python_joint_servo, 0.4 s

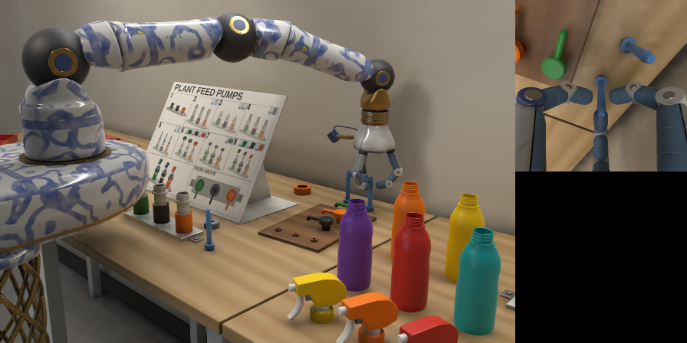R joints 14 80 -34 37 37 70 -35, 652 -260 57, 0 1 -100, 100 0 0, 22, tips 0 -19 133, 17 9 133, -16 9 133. Torso joints 584. Base. Camera -379 -952 435, 67 69 -27, 72 -70 -1
arm.servo_j([0.240, 1.390, -0.598, 0.654, 0.646, 1.214, -0.614])
arm.gripper.move(0.022)
arm.move_thumb(0.000, -0.019, 0.133)
arm.move_index(0.017, 0.009, 0.133)
arm.move_middle(-0.016, 0.009, 0.133)
torso.move(0.584)
base.move(0.000, 0.000, 0.000)

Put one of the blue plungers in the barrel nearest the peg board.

arm.servo_j([0.240, 1.395, -0.596, 0.656, 0.647, 1.206, -0.615])
arm.gripper.move(0.016)
arm.move_thumb(0.000, -0.015, 0.133)
arm.move_index(0.013, 0.008, 0.133)
arm.move_middle(-0.012, 0.007, 0.133)
